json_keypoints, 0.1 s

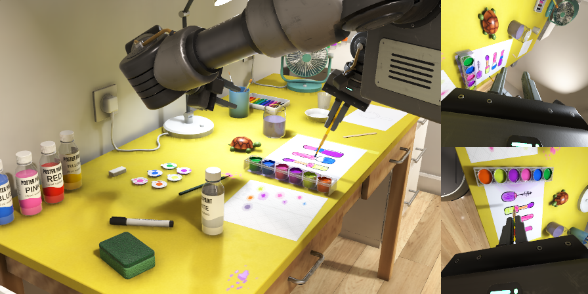R 446 -111 130, 30 17 -94, 81 47 34, 6. L 625 54 178, 5 -88 -47, 27 -44 86, 33. Camera -398 806 591, 75 -53 -40, -57 -82 1
{"right": {"points": [409.5, -131.7, 242.8, 435.1, -117.4, 125.7, 456.0, -105.4, 134.6]}, "left": {"points": [619.4, 159.9, 234.0, 632.4, 42.3, 200.9, 618.4, 65.4, 155.5]}}

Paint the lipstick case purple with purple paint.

{"right": {"points": [398.7, -81.3, 251.5, 425.8, -64.8, 135.4, 442.2, -54.7, 142.4]}, "left": {"points": [619.4, 159.9, 233.9, 632.4, 42.3, 200.8, 618.4, 65.4, 155.4]}}
